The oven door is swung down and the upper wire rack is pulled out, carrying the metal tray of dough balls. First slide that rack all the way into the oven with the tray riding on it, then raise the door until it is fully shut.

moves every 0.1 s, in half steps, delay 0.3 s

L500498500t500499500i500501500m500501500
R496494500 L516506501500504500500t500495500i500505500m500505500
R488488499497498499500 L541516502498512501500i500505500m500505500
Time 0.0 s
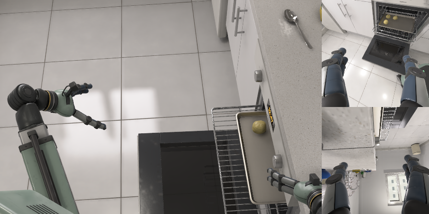C554 R577786405493560579400499493126t500425646i512574647m488574647e562759343 L433796471567566535539510408126t500575645i512426647m488426647e402763427

R477478498497496499500 L573532505497522504500t500495500i500505500m500505500
R466470499495494498500 L604546508495532504500t500496500i500504500m500504500
R454464497495492498500 L622556508495536504500t500496500i500505500m500505500
R447458496492490497500 L632560507495538503500i500504500m500504500
R440456495494488496500 L633562505495538503500t500497500i500504500m500504500
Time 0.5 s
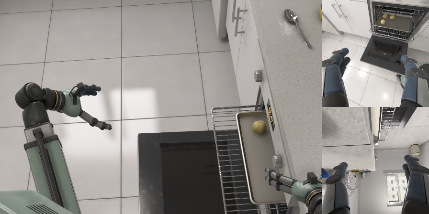C554 R575785405493561579400499492126t500425646i512574647m488574647e561757343 L440799471568566530532509406120t500569646i512432647m488432647e405765430

R437456495494488496500 L635562504495540504500t500497500i500504500m500504500
R435456494495488498500 L636562501497540504500t500497500i500504500m500504500
R435458494495488498500 L636562501497538504500t500497500i500504500m500504500
R435458494495488498500 L635562499497536504500t500497500i500504500m500504500
R433458494496488497500 L635562499497536504500t500497500i500504500m500504500
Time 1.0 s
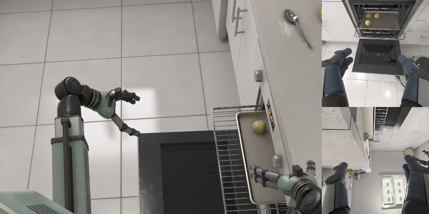C554 R564777404489565575401501485126t500425646i512574647m488574647e554750344 L466811472572569509506506400107t500564646i512439647m488439647e423773441

R434458492496490497500 L636562497499536503500t500497500i500504500m500504500
R435460494499490498500 L636562497499536503500t500497500i500504500m500504500
R441464493499490498500 L635562495499534503500t500497500i500504500m500504500
R446468495499490498500 L632564494499534503500t500501500i500504500m500504500
R457472494 L619556494501530502500i500505500m500505500
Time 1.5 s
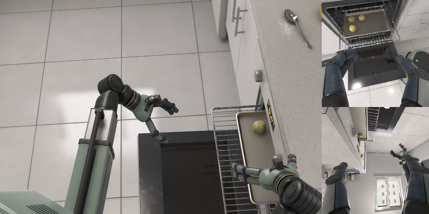C554 R550768402485568572403503478126t500425646i512574647m488574647e546742344 L493824472570571489480504402097t500559646i512445647m488445647e445782453

R466478494500494500500 L597546493501524502500i500505500m500505500
R478484495 L566530495501516502500i500505500m500505500
L536516496i500505500m500505500
Li500505500m500505500
Li500505500m500505500
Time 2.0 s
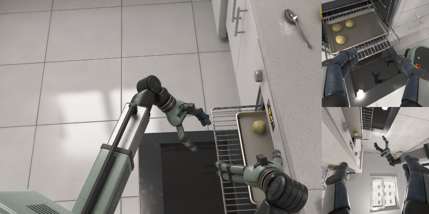C554 R541763401482568571404504473126t500425646i512574647m488574647e539737343 L517836470565572474459504409091t500559646i512451647m488451647e468791462

R500498500 Li500505500m500505500
Li500505500m500505500
Li500505500m500505500
Li500505500m500505500
Li500505500m500505500
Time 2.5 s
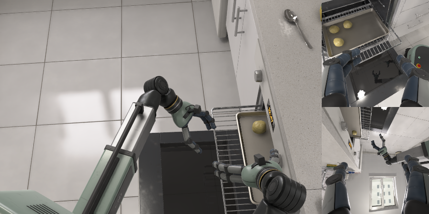C554 R540762401481568571404503472126t500425646i512574647m488574647e538737343 L520837470564572473457503410084t500560646i512458647m488458647e473792463

L501496502i500505500m500505500
Li500505500m500505500
Li500505500m500505500
L500498500i500505500m500505500
Li500505500m500505500
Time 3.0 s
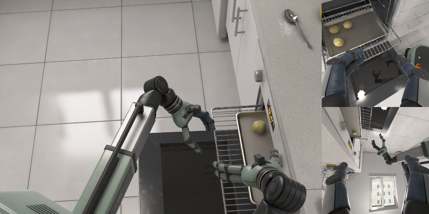C554 R540762401481568571404503472126t500425646i512574647m488574647e538737343 L520837470564572473457503410077t500560646i512465647m488465647e473792463

Li500505500m500505500
R500500500 L500500500i500505500m500505500
R500506500e502508499 L500506500i500505500m500505500e501508502
R500516500e501518502 L500516500i500505500m500505500e501518502
R500528500e500530500 L500528500i500505500m500505500e500530500
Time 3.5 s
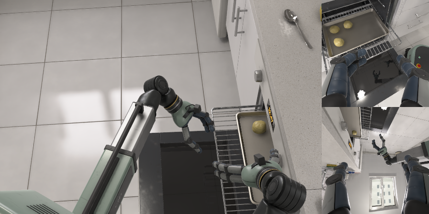C554 R539762401481568571404503472126t500425646i512574647m488574647e538737343 L520837470564572473457503410071t500560646i512472647m488472647e473792463

R500542500e501544502 L500542500i500505500m500505500e502544499
R500556500e500556500 L500556500i500505500m500505500e500556500
R500558500e500558500 L500558500i500505500m500505500e500558500
R502554499e500554500 L502554499i500505500m500505500e500554500
R502548499e500548500 L501548497i500506500m500506500e500548500
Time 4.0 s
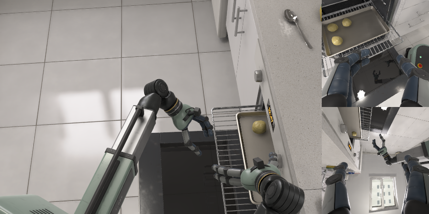C554 R539766401481568571404503472126t500425646i512574647m488574647e538741343 L520841470564572473457503410063t500560646i512479647m488479647e473796464

R502542499e500542500 L499540498i500506500m500506500e500544500
R500540500e500542500 L500540500i500506500m500506500e500544500
R500548500e500550500 L500548500i500506500m500506500e500550500
R500554500e500556500 L500556500i500506500m500506500e501558502
R500558500e500560500 L500558500i500506500m500506500e500560500
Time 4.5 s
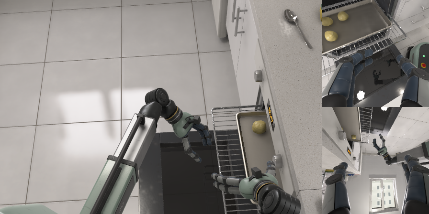C554 R540778401481568571404503472126t500425646i512574647m488574647e538751343 L520853470564572473457503410055t500560646i512488647m488488647e473807463

R500558500e500560500 L500558500t500487500i500504498m500504498e500560500
R500562500e500562500 L500560500t500477499i500508495m500508495e500562500
R500554500e500556500 L500554500t500469497i500514492m500514492e500556500
R500556500e500556500 L500556500t500495500i500499502m500499502e503558501
R500550500e500552500 L500550500t500495500e500552500
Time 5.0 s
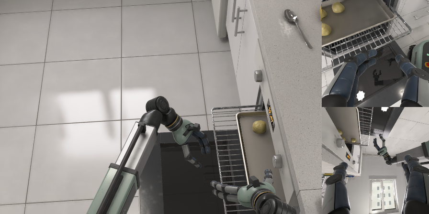C554 R540789401481568571404503472126t500425646i512574647m488574647e538762343 L520864470564572473457503410040t500553646i512496646m488496646e473818463

R499552498e500554500 L500552500t500496501e500554500
R502550499e500552500 L500550500t500495500e500552500
R502552499e500554500 L502552499t500495500e500554500
R502556499e500556500 L502554499t500495500e500558500
R500554500e500554500 L502552499t500495500e503556501
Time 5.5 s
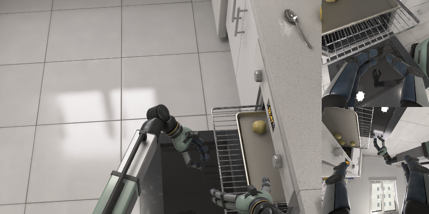C554 R539800401481568571404503472126t500425646i512574647m488574647e538773343 L520875470564572473457503410019t500533646i512497647m488497647e473829464

R500546500e500548500 L500546500t500495500e500548500
R500534500e500536500 L500534500t500495500e501540502
R500520500 L500520500t500495500
Lt500495500
L500502500t500495500
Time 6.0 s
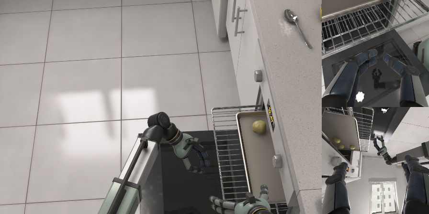C554 R540811401481568571404503472126t500425646i512574647m488574647e538784343 L520885470564572473457503410012t500526646i512496647m488496647e473839463

Lt500495500
Lt500495500
Lt500495500
Lt500495500
L506498499t500495500
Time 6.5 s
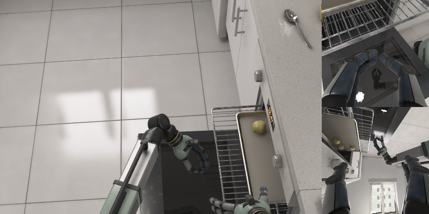C554 R540812401481568571404503472126t500425646i512574647m488574647e538787343 L520887470564572473457503410006t500519646i512496647m488496647e473842463

L526498499t500495500
L544498499499498498500t500495500
L557496499t500495500
L560498500498498496500
L567498501t500489495i500508496m500508496
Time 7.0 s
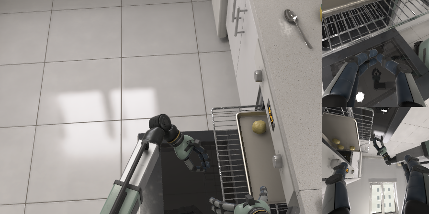C554 R540812401481568571404503472126t500425646i512574647m488574647e538787343 L522887470564572473457504410000t500511646i512496647m488496647e474842463

L577500503498496496500t500483491i500514493m500514493
L595498503498496496500t500480488i500515492m500516491
L608498503500494496500t500485491i500512493m500512493
L617498504500494496500t500492495i500507496m500507496
L620498505500494496500t500497498i500502499m500502499
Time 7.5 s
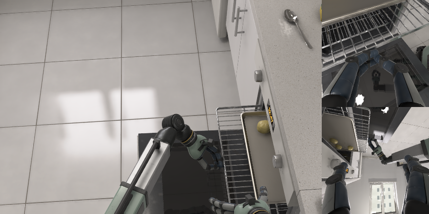C554 R539812401481568571404503472126t500425646i512574647m488574647e538787343 L535887471565571473459503409000t500504644i512499645m488499646e483843464

L622498504497494495500t500502501i500498501m500498501
L618498505497494495500t500502500
L613498504497494495500
L602498504500494496500
L588498504500496496500
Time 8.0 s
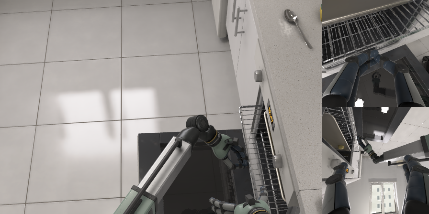C554 R540812401481568571404503472126t500425646i512574647m488574647e538787343 L558887472568569475462503407000t500506644i512499646m488498646e502844466

L575498504500496496500
L561498502t500499500
L547498502
L537498502499498498500m500501500
L528498502
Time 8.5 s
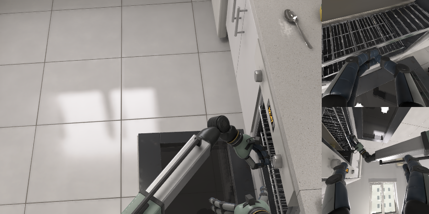C554 R540812401481568571404503472126t500425646i512574647m488574647e538787343 L577887473571567476465504406000t500507644i512499646m488498646e518845467

L518498500
hold
hold
L482500500i500496502
L454504502498500501500
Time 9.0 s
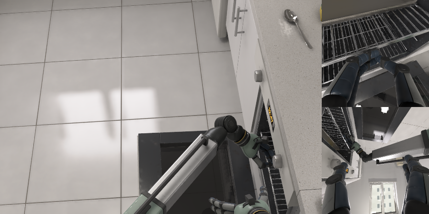C554 R539812401481568571404503472126t500425646i512574647m488574647e538787343 L583887473571566477466503406000t500508645i512501644m488498646e524846468

L414508506495500503500t500499499i500496501
L384512507492500502500
L365516509490500503500i500499500
L360522509490502503500
L359526512491500504500
L358530513491500504500t500499500i500501500
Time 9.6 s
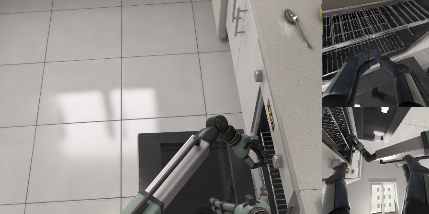C554 R540812401481568571404503472126t500425646i512574647m488574647e538787343 L573888474571566475466501406000t500507644i512497645m488498646e515847468

L358530515493500503500
L358532515493500503500
L361532516493500503500
L361534516494498505500
L361534516494498505500i500501500
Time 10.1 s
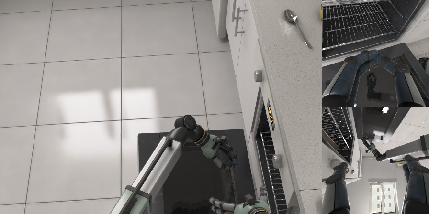C554 R540812401481568571404503472126t500425646i512574647m488574647e538787343 L544894476570565472467495406000t500507644i512497646m488498646e491852471

L361536516493498503500
L361536516495498503500
L363536515495496503500
L362536513495496503500
L361538511495496503500
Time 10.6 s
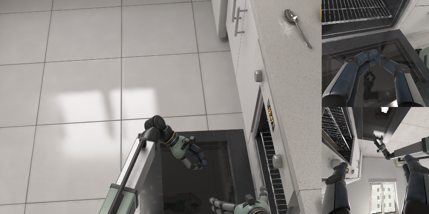C554 R540812401481568571404503472126t500425646i512574647m488574647e538787343 L516901479569566470468490406000t500507644i512498646m488498646e467857474

L361540511495496503500
L363542510495494504500
L365544509495494504500
L365546509495494504500
L367552510495494504500
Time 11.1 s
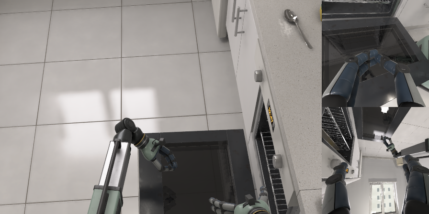C554 R540812401481568571404503472126t500425646i512574647m488574647e538787343 L489908482569565469471486405000t500507644i512498646m488498646e444864476

L371562509495492504500
L381574511495492503500
L393590509496492502500
L418606510496492502500
L443616510496490502500
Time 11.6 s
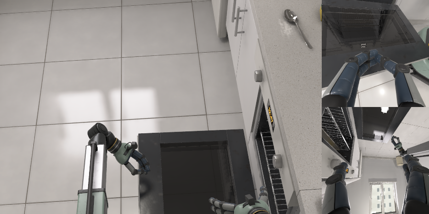C554 R539812401481568571404503472126t500425646i512574647m488574647e538787343 L462919484569566470476483405000t500507644i512498646m488498646e422872478

L466606508
L483586506498494501500
L493554503500496500500
hold
hold
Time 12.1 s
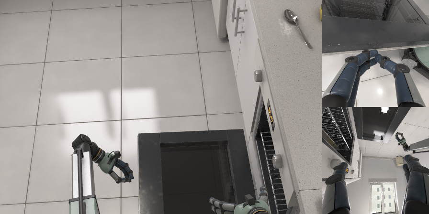C554 R539812401481568571404503472126t500425646i512574647m488574647e538787343 L446939486571565473482480404000t500507644i512498646m488498646e407890480

hold
hold
L506516499
L513532500
L524544499
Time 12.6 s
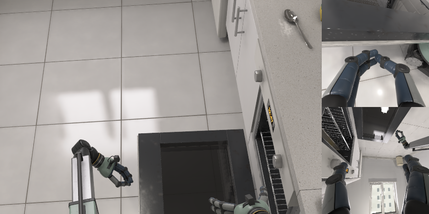C554 R539812401481568571404503472126t500425646i512574647m488574647e538787343 L445946486571565474483480404000t500507644i512498646m488498646e406896480

L533542500
L545528501
L549510501
L543486502
L531464500
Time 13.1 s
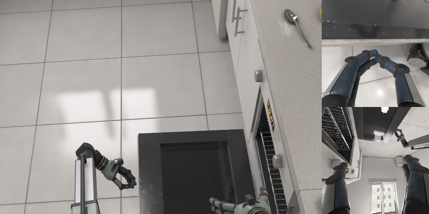C554 R539812401481568571404503472126t500425646i512574647m488574647e538787343 L449953486571565474483479404000t500507644i512498646m488498646e408901480

L518446500503498501500
L513430500
R501498497 L513416500504498500500
L516406501504500500500
L521392501504500500500
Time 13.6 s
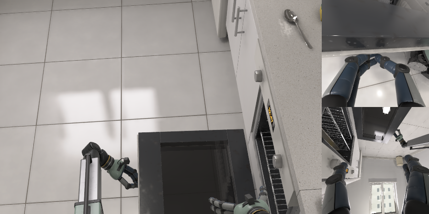C554 R539813401481568571404503472126t500425646i512574647m488574647e538787343 L454950487571565475485479403000t500507644i512498646m488498646e414900480

L525380501506500499500
L531366500506498499500
L538358500507498501500
L545352501507498501500
L551352500
